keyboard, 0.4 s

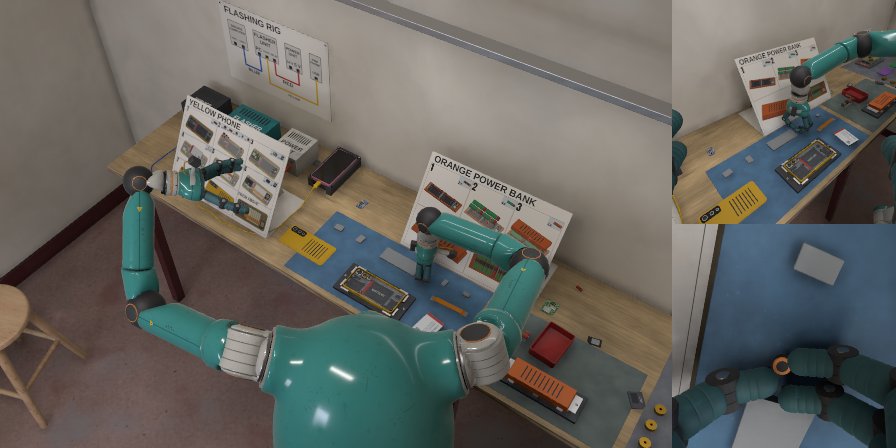R 208 1607 1208, 1 100 1, -27 1 -96, 2, tips 0 -12 129, 12 10 131, -12 4 128. L -268 1187 1164, 94 30 19, 19 4 -98, 126, tips 0 75 145, 12 -74 147, -12 -74 147. Base. Camera 1609, -2 75 66, 100 3 0

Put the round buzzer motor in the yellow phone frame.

R> a14 r49 s16 i1 q2 x2
